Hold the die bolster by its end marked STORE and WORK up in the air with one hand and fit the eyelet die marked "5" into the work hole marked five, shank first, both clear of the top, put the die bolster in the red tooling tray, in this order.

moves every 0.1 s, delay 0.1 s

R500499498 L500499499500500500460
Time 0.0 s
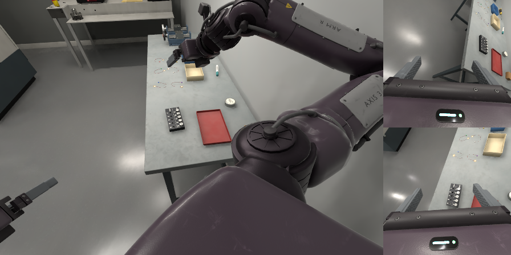C548 R492568386453565559585516550110e591538315 L399604286501560580585457531110e401589161

R497514501497501498500 L506503508503501495460
R491537506493504495500 L514508522507504486460
R486553510490505492500 L519512532509506481500
R485557511490506491500 L519513535509506480460
R487557509490506491500 L521513533508506479460
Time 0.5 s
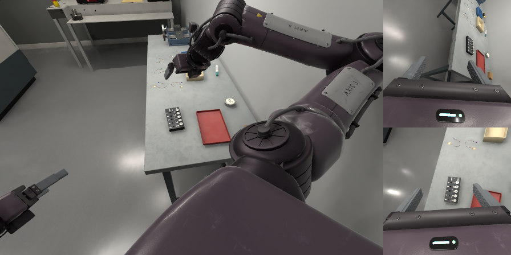C548 R487589390464577553590513542110e582540328 L407609299521548585573434520076e404597169

R488555507490506492500 L522510531507507480470
R488553507491506492500 L522510530507508480500
R488554508491506491500 L520510531506508480500
R487554508491506491500 L520511531505509480500
R487554509491506492500 L519511531505510480500
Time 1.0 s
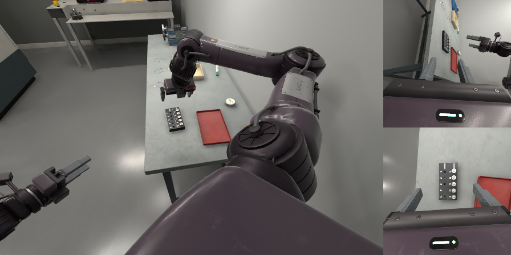C548 R480619395483590540595505530110e561557344 L418616317548524584543410502046e409605188

R489554510493505493500e461528513 L519511530504510480500
R491553512496503495500 L520510529503510480500
R495536510499502498500 L515507521502508486500
R499515503 L507502508501504494500
hold
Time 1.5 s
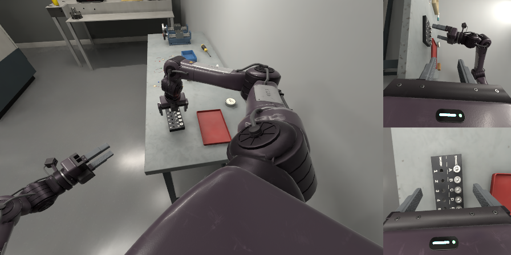C549 R476643400492594533597500524110e549567347 L426620329565504576515401492046e412603207

hold
L499500497
hold
R500504501
R502521500499500500500
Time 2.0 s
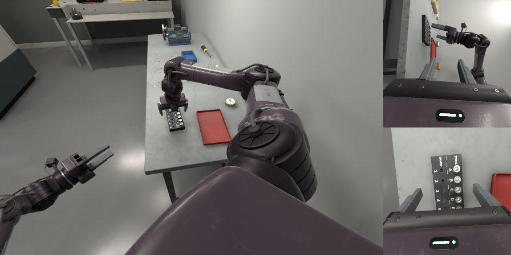C549 R476643400492594534597500524110e549567348 L426621330565504576515401493046e412603208

R503535499
R502531501
R500520503
R499509502
hold
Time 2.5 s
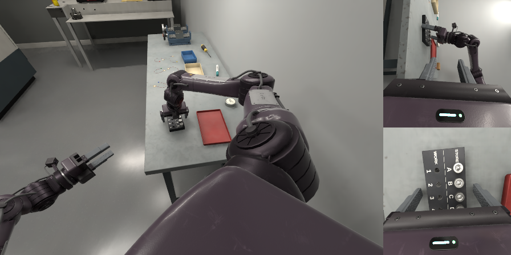C549 R476657402492594533597500524110e547571347 L426621329565504576515401493046e412603207

hold
R501498498500500501460
R501498499500500501460
R500498499500500500460
hold
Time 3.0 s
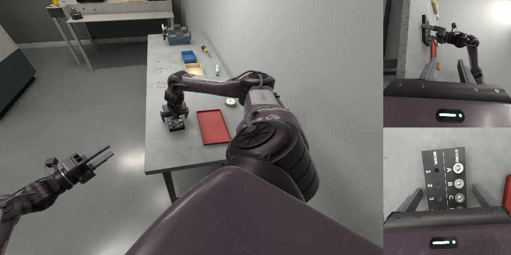C549 R476656402492594532597500524094e547571347 L426621329565504576515401493046e411603207

R500499498501500500460
R501499499501500500460
R501499499500500500490
R501499499500500500490
R501499499500500500490
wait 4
R500492498
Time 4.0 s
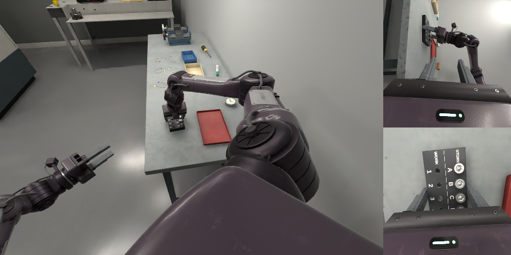C549 R476656402492594533597500524080e547571347 L426621330565504576515401493046e412603208

R500484498500499500500
R497472496501496501500
R495465490501491501500
R491465482501485501500 L501498496
R488471478502480502500
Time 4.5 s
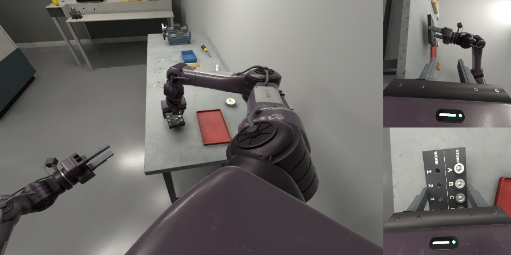C549 R474644398486594532593501537080e551566346 L426620329565504576515401493046e412603207

R486479477502477502500
R487486477502477502500
R486487477502477502500
R487487477502477502500
R487487476503478502500
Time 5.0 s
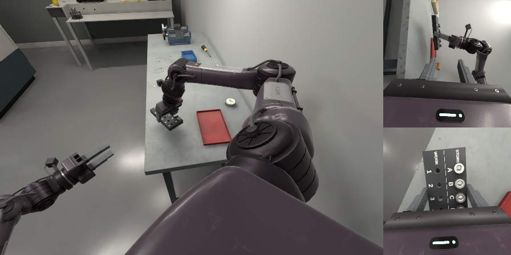C549 R466637386470592525568502574080e557562345 L426620329565504576515401493046e412603207

R488488476503478502500
R488488475503477501500
R488487476503477501500
R488487476503478501500
R488487476503478502500
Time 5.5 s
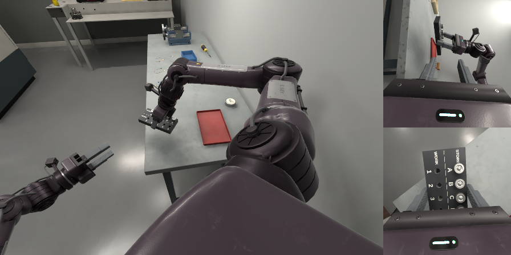C549 R459632374460590514530499595080e559560345 L426621329565504576515401493046e412603207

R488487476503477502500
R489487476504477501500
R489487475504478501500 L503499500
R489488475504478501500 L505499503
R490488476504478501500 L506499505
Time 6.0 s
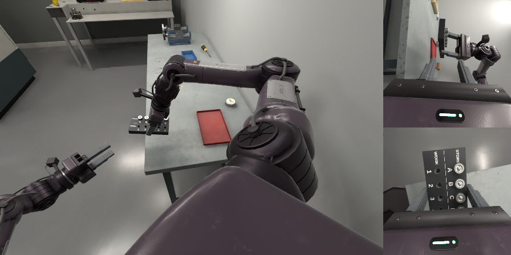C549 R453627361455589501487492599080e557561345 L427621330565504576515401493046e412603208

R489488476504478501500 L507498505
R489488476504478500500 L507498504
R490488477504479500500 L506499503
R494491486503487501500 L503499501
R499495494
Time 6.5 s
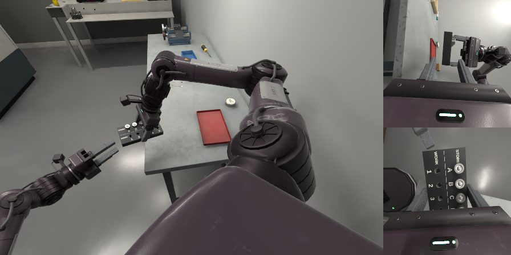C549 R447623350456589490452486587080e551563347 L430621333565504576515401493046e413603210

hold
hold
hold
L501499498
L501499497
R501496497 L502498496
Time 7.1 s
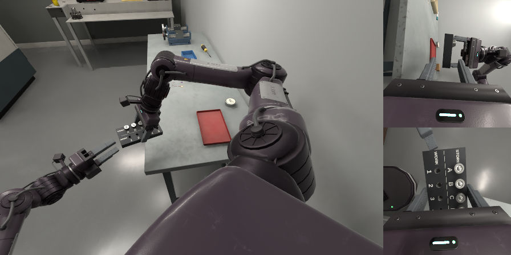C549 R447623350456589490452486587080e551563347 L430621333565504576515401493046e413603210

hold
hold
R501496498
hold
L504499502
L515500516
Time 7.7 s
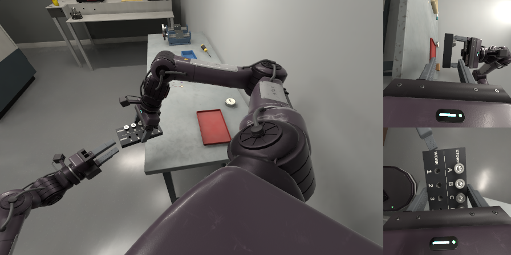C549 R447623350456589490452486587080e552563347 L430620333565504576515401493046e414603210

L524501526
L522500523
L514500514
L506499504
hold
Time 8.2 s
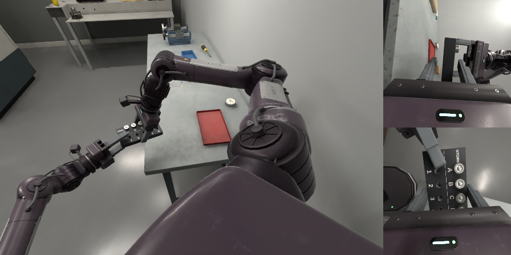C549 R447623350456589490452486587080e551563347 L439621344565504576515401493046e417602219

L500498497
L500498498500499500460
L501499499500499500460
L501499498501500500460
hold
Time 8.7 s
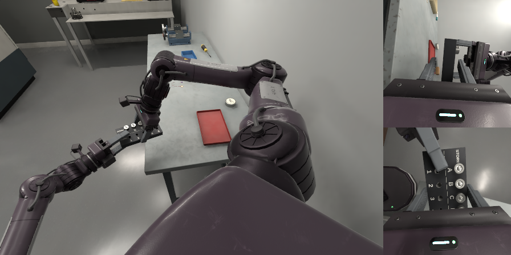C549 R447623350456589490452486587080e551563347 L439621344564504576515401493039e418602219

L501499498500500500468
hold
R500496498
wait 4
R500498498500500501513
hold
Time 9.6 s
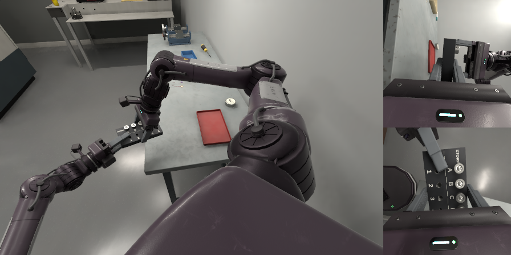C549 R447623350456589490452486587080e551563347 L439621344564504576515401492020e418602219

hold
hold
hold
hold
R502496498
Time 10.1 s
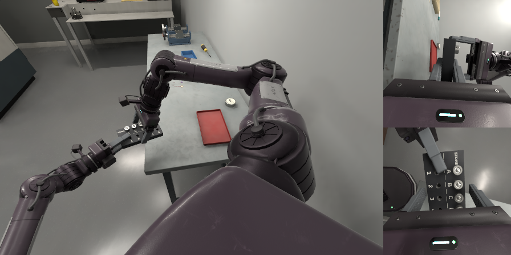C549 R447622350455589490452486587093e551563347 L439622344564506576516402494020e417602219

R503483497
R504474497501500498460e494492503
R504480501503500494460e486494505
R502489504505501491460e476497507
R500496505506502490500e471495508
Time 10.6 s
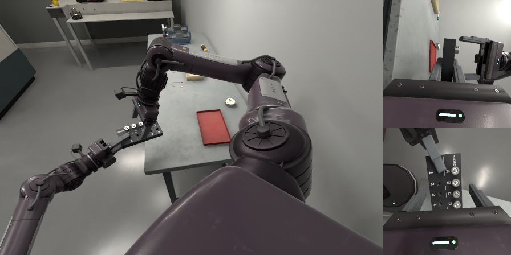C549 R448614351462592494452486586081e547561349 L439622344564506576516402494020e417602219

R500498506506502490460e475484507
R501498507506501489463e476474506
R501498507506501490500e475469504 Le501497504
R501498506506502490500e476469502
R502498506505502491500e476474500 L501496497
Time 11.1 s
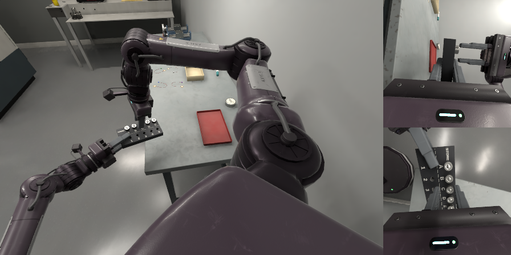C549 R448614355480598505452486586030e535547351 L439622344564506576516402494020e418602219

R502498503504501495500e485484499
hold
R501498498500500500500
R501499498
hold
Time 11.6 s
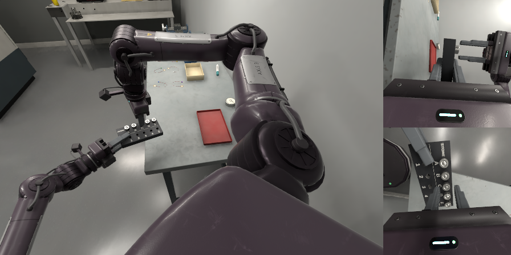C549 R449613357485599507452486587030e532542351 L439621344564506576516402494020e417602219

hold
R500505498
R500511498499500501500e499499500
R500512499e499497500
R500507499e498497500
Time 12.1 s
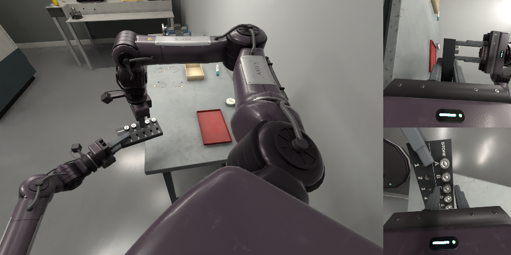C549 R449618357484599506452487587030e533543351 L439622344564506576516402494020e418602219

R500504498
R500500498
hold
R501498498500500500470
hold
hold
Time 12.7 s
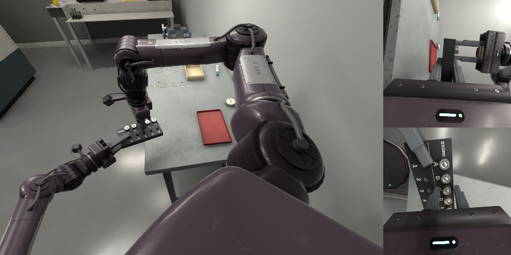C549 R449619357484599506452487587030e532542351 L439622344564506576516402494020e418602219

hold
hold
hold
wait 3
R501494498
R502489498e499493499
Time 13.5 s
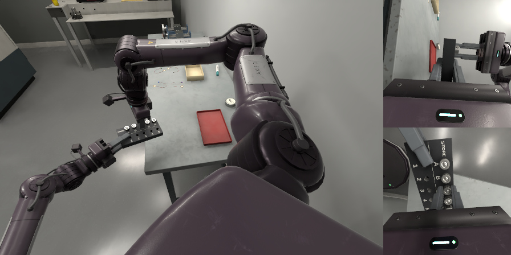C549 R449619357484599506452487587016e532542351 L439622344564506576516402494020e418602219

R502487497e501491499
R503487497500502500500e501492499
R506486497499511501500e502490498
R508485497497521501500e505486497
R509490496495528502500e505484496
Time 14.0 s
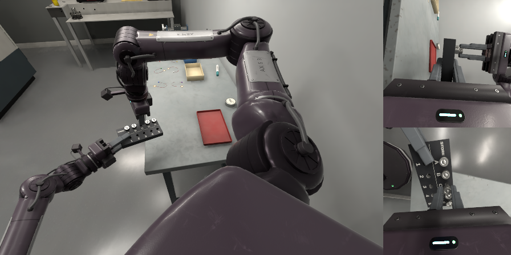C549 R451612356484599507463488592016e535536350 L439622344564506576516402494020e418602219

R509497497495532502500e505490497
R509500497495534502500e504499499
R510501497495534502500e504503500
R509501498495534502500
R509501497494534502500
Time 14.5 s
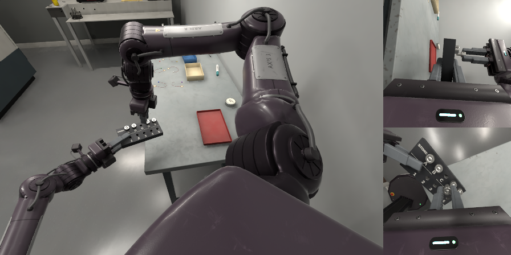C549 R455611356485599507523497597016e540535349 L439622344564506576516402494020e418602219

R509500497494534502500
R510500497495533502500
R509500497495533502500e506500499
R509501497495534502500e505496498
R509500497495534502500e505500499
